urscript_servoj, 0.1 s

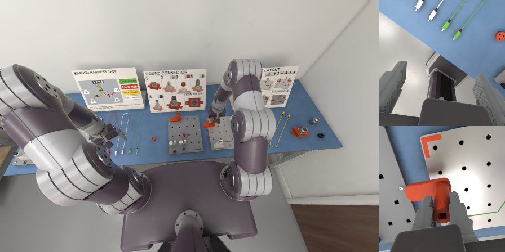R joints 3 48 17 96 1 19 -3, 462 -209 108, 1 0 -100, -1 -100 0, 23. L joints 32 8 34 116 0 22 -6, 306 344 226, 0 0 -100, 45 -89 0, 94. Torso joints 875. Base. Camera 8 -6 871, 49 -5 -87, -9 -100 0
servoj([0.0539, 0.8401, 0.2988, 1.6689, 0.0150, 0.3234, -0.0592]) # right
rq_move(194) # right
servoj([0.5667, 0.1413, 0.5948, 2.0162, 0.0025, 0.3891, -0.1052]) # left
rq_move(0) # left
set_torso([0.875])
set_base([0.000, 0.000, 0.0000])

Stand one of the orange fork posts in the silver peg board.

servoj([0.1533, 0.8083, 0.3461, 1.7393, -0.0092, 0.2435, -0.1354]) # right
rq_move(255) # right
servoj([0.5660, 0.1411, 0.5950, 2.0163, 0.0005, 0.3882, -0.1027]) # left
set_base([0.000, 0.000, -0.0001])
